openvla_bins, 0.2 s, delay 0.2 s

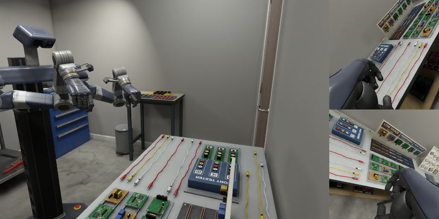R -321 11 865, 0 97 26, 74 17 -65, 20, tips 17 22 106, 17 70 108, 6 44 74, -10 40 66, -21 39 60. L -177 -6 1167, 13 99 9, -62 1 79, 21, tips 17 -21 107, 17 -70 108, 6 -43 74, -10 -40 66, -21 -39 60. Base. Camera 508, 0 -97 -26

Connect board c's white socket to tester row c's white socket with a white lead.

128 128 128 128 128 128 16 128 129 127 129 124 126 128 128 127 128 128 127 128 128 127 128 129 127 127 129 128 28 128 129 127 129 132 127 128 128 127 128 128 127 128 128 127 128 128 128
